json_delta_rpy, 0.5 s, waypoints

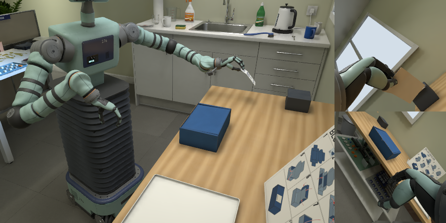R 429 -223 115, 1 2 -100, 87 50 2, 48, tips 12 9 105, 18 70 106, 4 70 105. L 634 511 183, 85 26 -46, -44 -14 -89, 0, tips 13 -33 104, 18 -43 104, 4 -41 105. Base. Camera 1187 -781 658, -56 68 -48, 77 64 -1

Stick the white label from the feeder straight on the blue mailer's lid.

{"right": {"position": {"x": 4.6, "y": 3.0, "z": -1.4}, "rotation": {"roll": -0.1, "pitch": 0.2, "yaw": 0.0}, "thumb": {"thumb_x": 0.1, "thumb_y": -0.1, "thumb_z": 0.0}, "index": {"index_x": -0.3, "index_y": -0.4, "index_z": 0.0}, "middle": {"middle_x": 0.2, "middle_y": 0.1, "middle_z": 0.0}}, "left": {"position": {"x": 5.0, "y": 3.3, "z": -4.6}, "rotation": {"roll": -0.4, "pitch": 0.4, "yaw": -0.2}, "thumb": {"thumb_x": 0.8, "thumb_y": -4.5, "thumb_z": -1.6}, "index": {"index_x": -0.2, "index_y": 1.8, "index_z": -0.2}, "middle": {"middle_x": 0.0, "middle_y": 4.0, "middle_z": -2.0}}, "base": {"forward": -6.6, "left": -3.0, "turn_left": 0.0}}
